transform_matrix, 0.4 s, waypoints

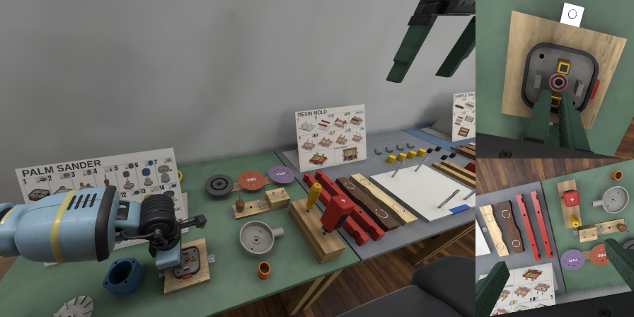R 385 -415 516, 2 -2 -100, -1 100 -2, 110. L 417 80 49, -1 0 -100, -100 1 1, 11. Base. Head -16 36. Camera 167 -24 567, 77 -22 -59, -28 -96 0
right matrix: -1.000 -0.013 0.021 0.385 -0.013 1.000 -0.015 -0.415 -0.021 -0.015 -1.000 0.516; gripper: 0.110
left matrix: -0.011 -1.000 -0.008 0.417 -1.000 0.011 0.000 0.080 0.000 0.008 -1.000 0.049; gripper: 0.011
base: 0.000 0.000 0.000
head: -0.280 0.637

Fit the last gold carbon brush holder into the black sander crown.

right matrix: -0.984 -0.130 0.119 0.343 -0.124 0.991 0.056 -0.468 -0.126 0.040 -0.991 0.432
left matrix: -0.011 -1.000 -0.009 0.417 -1.000 0.011 0.001 0.080 -0.001 0.009 -1.000 0.048; gripper: 0.000
